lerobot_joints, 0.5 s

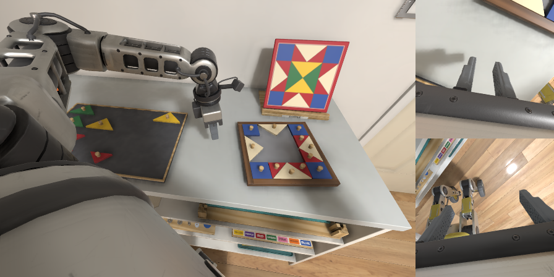R joints -8 106 34 133 -60 97 -130, 274 -296 1059, 0 0 -100, 0 -100 0, 110. L joints 92 68 -102 116 -95 72 6, 404 271 875, 11 -9 -99, -68 -73 0, 29. Torso joints 377. Base. Head 39 47. Camera 102 50 1250, 53 43 -74, 63 -78 0
{"right_j1.pos": -7.7, "right_j2.pos": 106.3, "right_j3.pos": 34.1, "right_j4.pos": 132.5, "right_j5.pos": -60.4, "right_j6.pos": 97.1, "right_j7.pos": -129.5, "right_grip.pos": 100, "left_j1.pos": 91.7, "left_j2.pos": 67.9, "left_j3.pos": -102.0, "left_j4.pos": 116.3, "left_j5.pos": -95.1, "left_j6.pos": 72.4, "left_j7.pos": 5.9, "left_grip.pos": 27, "t1.pos": 377.4, "forward.pos": 0.0, "left.pos": 0.0, "turn_left.pos": 0.0, "pan.pos": 39.0, "tilt.pos": 47.4}

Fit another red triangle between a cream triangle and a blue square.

{"right_j1.pos": -7.5, "right_j2.pos": 106.6, "right_j3.pos": 34.3, "right_j4.pos": 132.2, "right_j5.pos": -59.9, "right_j6.pos": 97.3, "right_j7.pos": -129.6, "right_grip.pos": 100, "left_j1.pos": 92.8, "left_j2.pos": 99.1, "left_j3.pos": -102.8, "left_j4.pos": 126.6, "left_j5.pos": -93.8, "left_j6.pos": 74.9, "left_j7.pos": -20.1, "left_grip.pos": 27, "t1.pos": 374.6, "forward.pos": -0.2, "left.pos": 0.0, "turn_left.pos": 0.0, "pan.pos": 38.9, "tilt.pos": 47.4}
